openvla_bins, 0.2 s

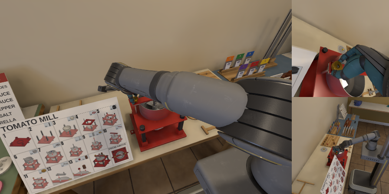R -48 8 581, 6 73 68, 26 -67 69, 13, tips 13 22 105, 13 57 105, 5 38 53. Base. Camera 1409, -6 -73 -68

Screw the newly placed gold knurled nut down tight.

128 128 128 128 128 128 0 127 123 130 128 132 130 128 128 128 128 128 128
